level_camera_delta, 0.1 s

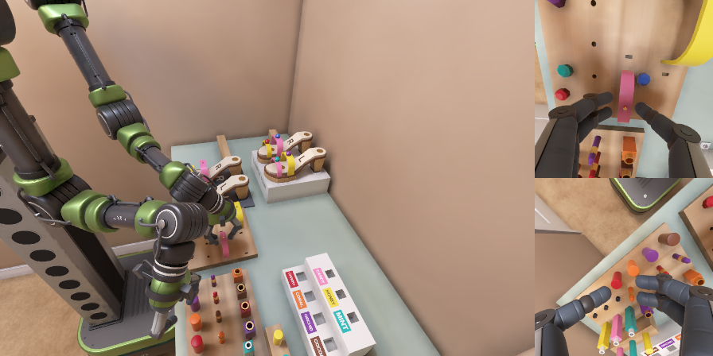R -163 591 236, 0 100 0, 32 0 95, 28, tips 0 -24 129, 12 22 130, -12 22 131. L -107 664 490, 0 100 0, 96 0 29, 29, tips 0 24 146, 12 -23 147, -12 -23 147. Base. Camera 1539, 3 64 77, 100 -5 0

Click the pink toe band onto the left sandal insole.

R500500500t500500500i500500500m500500500 L500504501501500500500t500499500i500501500m500500500 B500500500
